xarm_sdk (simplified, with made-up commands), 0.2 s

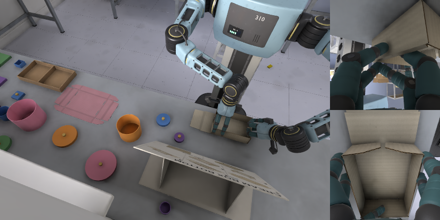R 418 87 46, 1 0 -100, -96 -26 -1, 109, tips 19 -65 130, 19 60 132, -19 59 132, -19 -66 131. L 375 212 53, -43 -53 -73, 77 -64 1, 3, tips 18 17 132, 19 -2 130, -19 -11 133, -19 -3 126. Base. Camera 930 138 781, -46 -32 -82, -56 83 -1
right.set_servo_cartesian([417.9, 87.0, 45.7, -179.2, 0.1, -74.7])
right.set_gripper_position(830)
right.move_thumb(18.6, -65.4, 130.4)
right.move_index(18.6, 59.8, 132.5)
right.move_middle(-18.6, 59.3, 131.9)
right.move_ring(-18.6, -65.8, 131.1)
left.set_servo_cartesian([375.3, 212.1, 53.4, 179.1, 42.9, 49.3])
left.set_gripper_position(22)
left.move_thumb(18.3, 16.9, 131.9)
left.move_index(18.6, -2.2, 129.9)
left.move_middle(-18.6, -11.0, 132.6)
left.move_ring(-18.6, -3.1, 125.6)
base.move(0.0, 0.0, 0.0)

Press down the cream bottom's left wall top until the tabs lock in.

right.set_servo_cartesian([416.7, 87.8, 44.1, -180.0, 0.1, -75.7])
right.set_gripper_position(719)
right.move_thumb(18.8, -54.9, 133.6)
right.move_index(18.6, 46.3, 135.5)
right.move_middle(-18.6, 40.7, 135.5)
right.move_ring(-18.6, -47.2, 135.9)
left.set_servo_cartesian([377.7, 211.0, 50.5, 180.1, 40.6, 53.4])
left.set_gripper_position(0)
left.move_thumb(19.3, -0.1, 123.9)
left.move_index(17.6, 10.8, 122.9)
left.move_middle(-19.6, 16.0, 118.6)
left.move_ring(-18.6, -10.1, 121.6)
base.move(0.0, -0.1, 0.0)
